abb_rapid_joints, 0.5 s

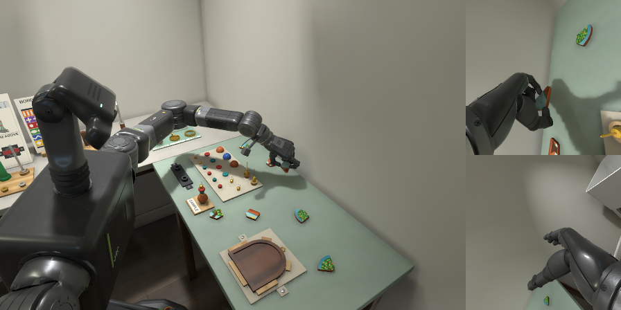R joints 25 24 36 130 -113 67 -104, 477 -324 259, 55 83 9, 83 -56 0, 96, tips 15 -12 123, 21 106 124, 4 106 125, -13 107 122, -28 104 102. L joints 86 72 -76 102 68 -49 0, 581 378 58, 26 22 -94, -85 51 -12, 19, tips 17 -23 106, 17 -70 108, 6 -45 63, -10 -42 56, -22 -42 51. Torso joints 188. Base. Camera 357 -440 678, 3 83 -56, 100 -5 -2
T_ROB_R: MoveAbsJ [24.5,24.2,35.9,129.7,-113.4,67.2,-103.9], vmax, fine, tool0;
T_ROB_R: g_MoveTo 96.0;
T_ROB_R: Set_thumb [14.9,-12.0,123.1];
T_ROB_R: Set_index [21.1,105.7,124.2];
T_ROB_R: Set_middle [3.9,106.3,125.3];
T_ROB_R: Set_ring [-12.6,106.7,121.6];
T_ROB_R: Set_little [-28.2,104.4,102.2];
T_ROB_L: MoveAbsJ [86.4,72.1,-75.7,101.7,68.1,-49.0,-0.5], vmax, fine, tool0;
T_ROB_L: g_MoveTo 18.8;
T_ROB_L: Set_thumb [17.0,-23.3,106.4];
T_ROB_L: Set_index [17.2,-69.5,108.1];
T_ROB_L: Set_middle [6.2,-44.7,62.7];
T_ROB_L: Set_ring [-10.3,-41.9,56.0];
T_ROB_L: Set_little [-21.9,-41.6,50.6];
Set_torso [188.1];
Set_base [0.0,0.0,0.0];

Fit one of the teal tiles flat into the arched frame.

T_ROB_R: MoveAbsJ [24.9,24.5,35.9,129.8,-113.4,67.4,-103.5], vmax, fine, tool0;
T_ROB_L: MoveAbsJ [75.0,76.9,-73.3,123.8,23.4,-25.5,21.5], vmax, fine, tool0;
T_ROB_L: g_MoveTo 3.7;
T_ROB_L: Set_thumb [17.3,-27.5,105.5];
T_ROB_L: Set_index [18.2,-63.6,106.1];
T_ROB_L: Set_middle [6.2,-44.8,62.7];
T_ROB_L: Set_ring [-10.3,-43.3,55.3];
T_ROB_L: Set_little [-21.4,-41.6,50.4];
Set_torso [186.3];
